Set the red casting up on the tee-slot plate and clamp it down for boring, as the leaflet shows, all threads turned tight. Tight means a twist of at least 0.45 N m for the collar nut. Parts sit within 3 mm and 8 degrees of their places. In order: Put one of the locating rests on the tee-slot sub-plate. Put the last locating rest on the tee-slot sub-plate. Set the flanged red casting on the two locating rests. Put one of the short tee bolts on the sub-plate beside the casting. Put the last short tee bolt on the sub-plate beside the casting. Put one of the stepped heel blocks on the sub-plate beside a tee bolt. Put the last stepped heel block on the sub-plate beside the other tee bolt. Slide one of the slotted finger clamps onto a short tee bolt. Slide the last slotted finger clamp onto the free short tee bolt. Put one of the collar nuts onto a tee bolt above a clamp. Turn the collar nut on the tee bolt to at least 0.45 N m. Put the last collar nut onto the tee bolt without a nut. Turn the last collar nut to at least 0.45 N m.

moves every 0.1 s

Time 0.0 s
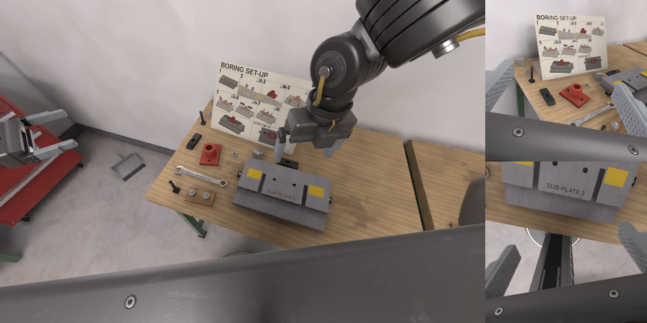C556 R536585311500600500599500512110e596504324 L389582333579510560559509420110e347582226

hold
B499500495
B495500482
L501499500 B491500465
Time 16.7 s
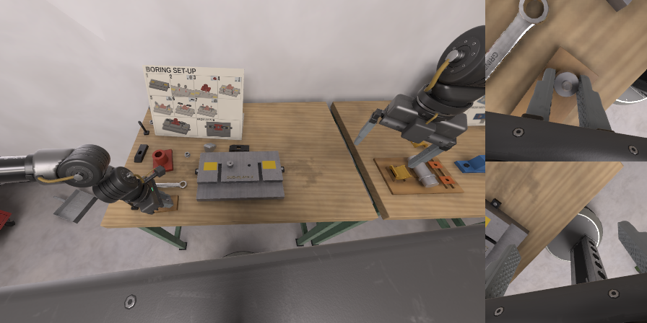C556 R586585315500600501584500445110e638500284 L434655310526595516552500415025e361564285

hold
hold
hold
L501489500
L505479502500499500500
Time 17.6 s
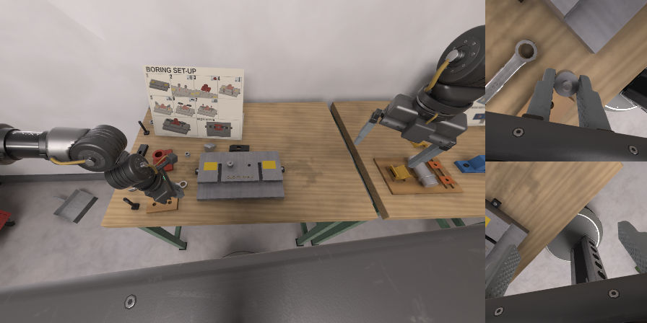C556 R586585315500600501584500445110e638500284 L449644316525595517557500418025e371557298

L552487518500495500500
L552488517500495500500
L551490518500495500500
L551492518500495500500
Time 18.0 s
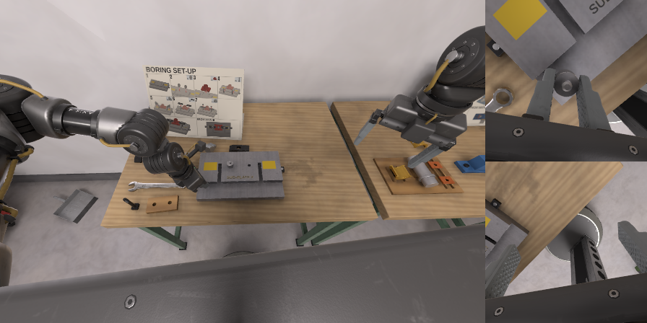C556 R586585315500600501584500445110e637500284 L470640323524595519563500422025e393553314

L551494520500495500500e555491524
L551495521500495500500
L550497523501495500500
L548499525501495500500
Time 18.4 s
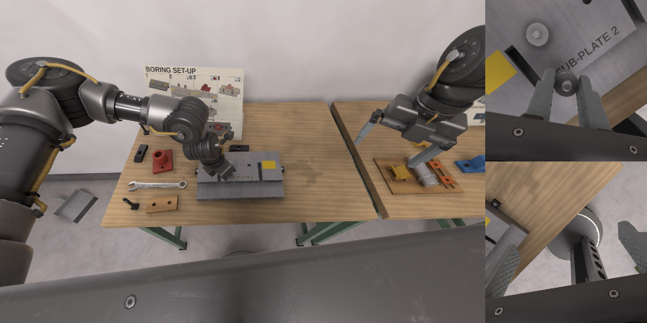C556 R585585314500600501584500445110e637500283 L490638332522595520568500427025e415551322

L546502529501496500500
L542504531500496500500
L532505529500496499500
L521505525501497499500
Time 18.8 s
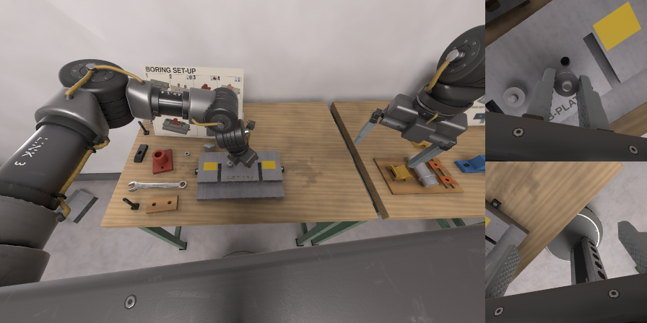C556 R585585315500600501584501445110e637500283 L506640344521595521572499431025e433553325

L510503515
hold
hold
hold
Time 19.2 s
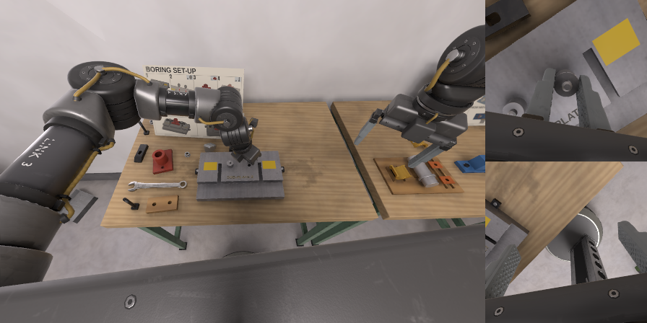C556 R586585315500600501584500445110e638500284 L508641347521595522573500431025e436554325

hold
L500504500500499500500
L500507500
L500508500
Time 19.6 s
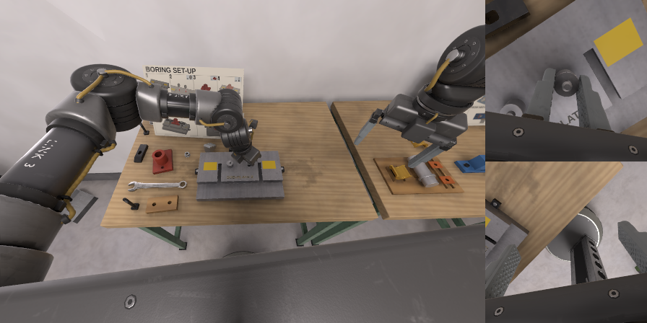C556 R585585315500600501584501445110e637500283 L508643347521595522573500432025e436555325

L500508500
L500508499
L500508499
L500508500
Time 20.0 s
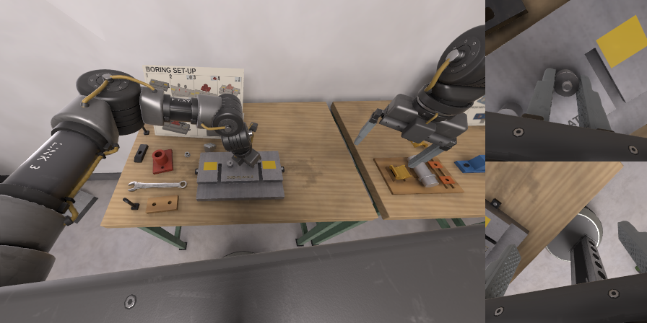C556 R585585315500600501584501445110e637500284 L508646347521595522573500432025e437557325

L499508500
L499505500
hold
hold
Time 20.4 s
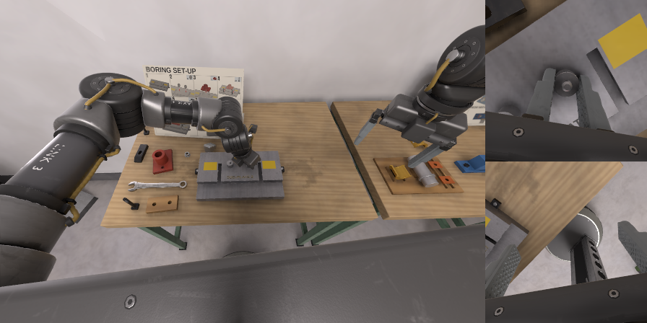C556 R585585315500600501584501445110e637500284 L508647347521595523573500432025e437559324

hold
L500500500
hold
hold
hold
L500500500500500500512
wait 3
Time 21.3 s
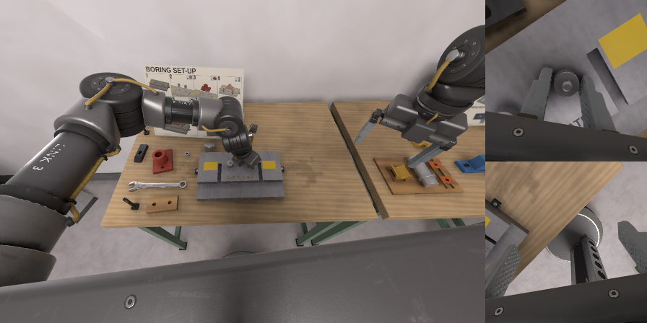C556 R585585315500600501584501445110e637500284 L508647347521595522573500432037e437559324

hold
hold
L499487500
L497475500499499500540
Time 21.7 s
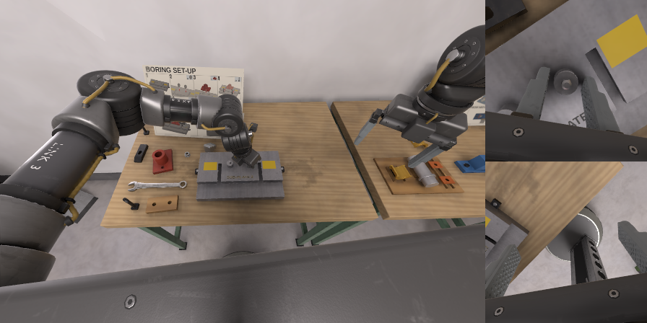C556 R585585315500600501584500445110e637500283 L508644347521595522573500432044e437558324

L486474502498493501540
L474482502497487501527
L465489504497484501500
L460493504498482502500
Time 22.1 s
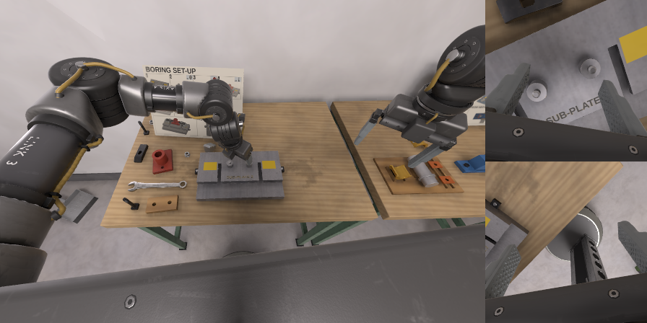C556 R585585315500600501584501445110e637500284 L497637348516596522585499447078e430552325

L460495504498481502500
L461496504498481501500
L460497504498481501500
Re500500500 L460498504498482502500e479488496
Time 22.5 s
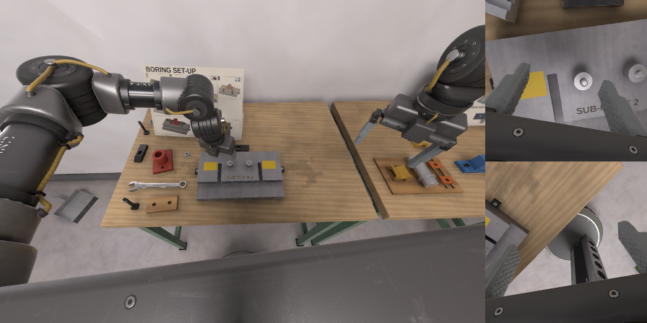C556 R585585315500600501584501445110e637500284 L480636350508597523596499471078e420550323

L460499505499482502500e481484496
L460499505500481502500e480486495
L460500504500481501500
L460500504500481501500e480491494
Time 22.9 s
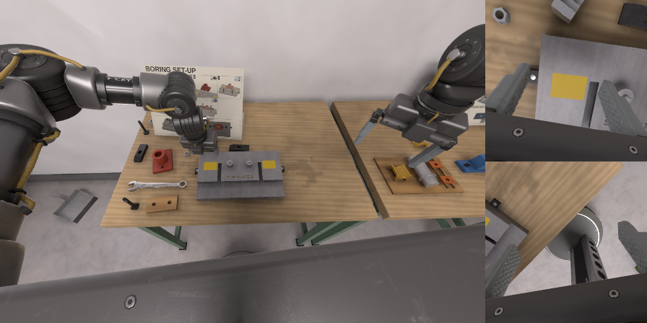C556 R585585314500600500584501445110e637500283 L464635352500597524600501498078e411545321

L460500504500481501500e482488494
L460501504500481502500e483491494
L460501504501482502500
L460502504502482502500
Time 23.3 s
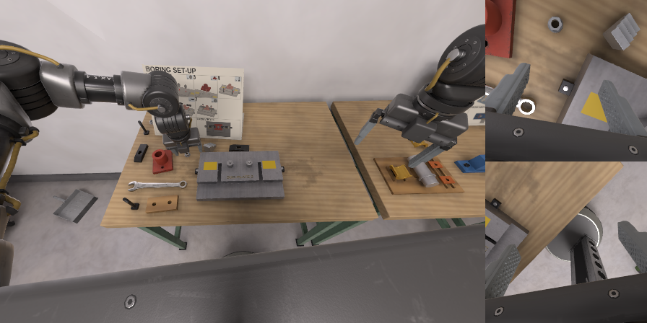C556 R585585315500600501584501445110e637500283 L447636353491597524597503525078e403542319

L460503504502481501500
L460504504502481501500
L460504504503482501500
L461505504504482501500
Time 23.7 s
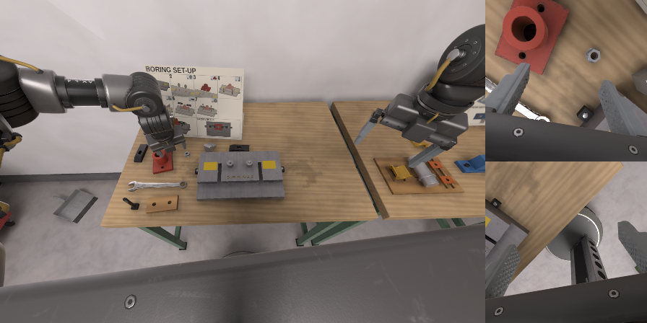C556 R586585315500600501584501445110e638500283 L431637355484596524587502549078e395544315

L461506504504481501500
L463507504504482502500
L469506503503486502500e491502495
L476506503503489501500
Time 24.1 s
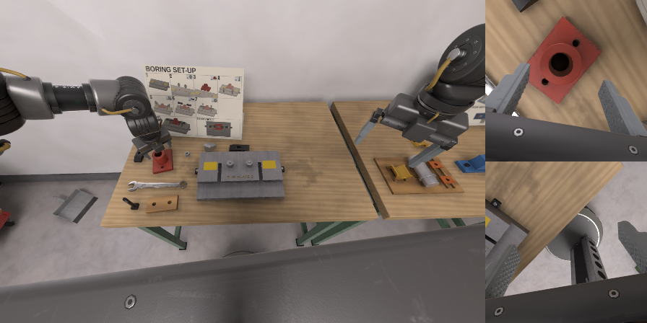C556 R586584315500600501584500445110e638500283 L417640356477594524573501568078e389545312

L487503502502494500500
hold
hold
hold
hold
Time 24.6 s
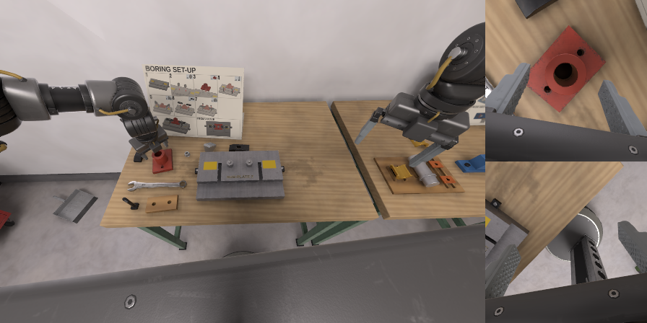C556 R585584315500600501584501445110e637500283 L415640357476594524571500571078e387546311

L499510501
L498520502
L498525503
L498521503500499500500
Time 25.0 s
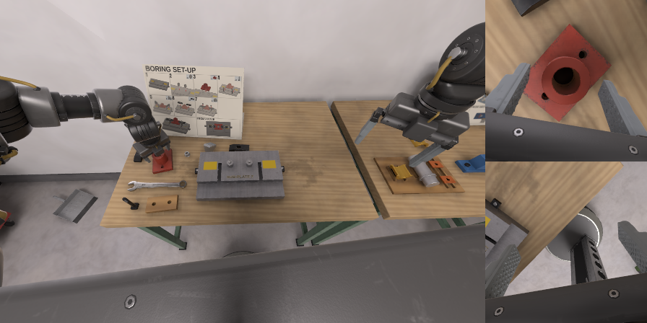C556 R586584315500600501584500445110e638500283 L414648358476594524571500571078e388550312

L498519502
L498516502
L499511501
hold
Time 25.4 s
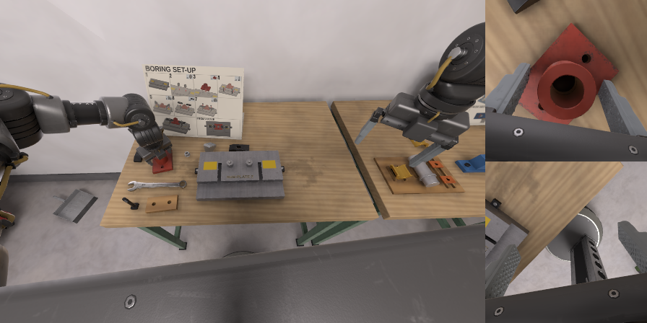C556 R585584315500600501584501445110e637500283 L413653358476594524570500571078e389555312

hold
L500499500500500500460
L500499500500500500460
L500500500500500500460
L500500500500500500460
